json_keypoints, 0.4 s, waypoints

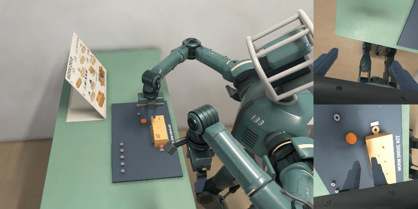R 437 -271 102, 0 0 -100, -100 -1 0, 23. L 359 208 327, 0 0 -100, 0 -100 0, 110. Base. Camera 544 720 1047, -10 -74 -66, -99 11 2
{"right": {"points": [436.9, -271.1, 221.7, 458.5, -270.8, 101.7, 415.5, -271.2, 101.7]}, "left": {"points": [359.1, 208.0, 446.5, 359.0, 142.8, 326.6, 359.1, 272.8, 326.5]}, "base": [0.0, 0.0, 0.000]}

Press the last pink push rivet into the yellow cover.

{"right": {"points": [465.7, -363.4, 221.8, 489.4, -363.1, 101.9, 442.4, -363.5, 101.8]}, "left": {"points": [359.1, 207.8, 446.6, 359.0, 142.8, 326.6, 359.1, 272.8, 326.5]}, "base": [-0.1, -0.1, 0.000]}
